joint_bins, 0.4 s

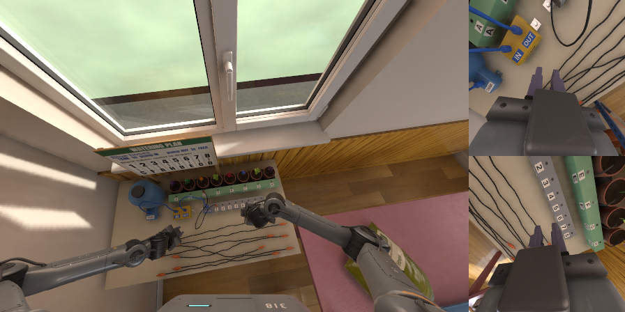R joints 21 31 -68 106 -59 -59 44, 280 -63 176, 13 14 -98, 99 -10 12, 20. L joints 15 65 -92 110 0 -41 39, 188 289 111, 23 -7 -97, -77 -62 -13, 20. Torso joints 768. Base. Head 0 66. Camera 219 0 1018, 41 0 -91, 0 -100 0

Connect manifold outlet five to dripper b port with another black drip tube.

132 133 120 115 97 121 118 56 138 131 130 129 68 110 126 56 128 128 128 128 128 128
